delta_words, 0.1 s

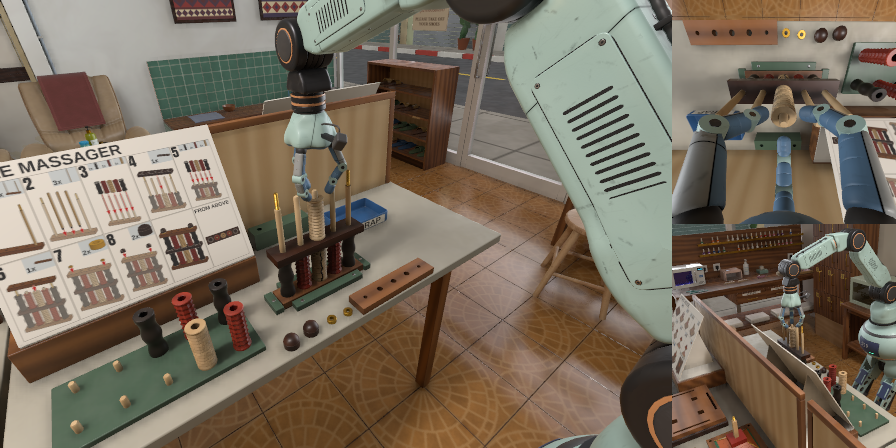R -50 294 610, 0 100 -1, -99 0 -11, 40, tips 0 -28 146, 25 14 147, -24 14 147. Base. Camera 1360, -1 53 85, 100 2 0

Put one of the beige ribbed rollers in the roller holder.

R down 21 tipaway 0 close 1t500500500i500500500m500500500 B500500500
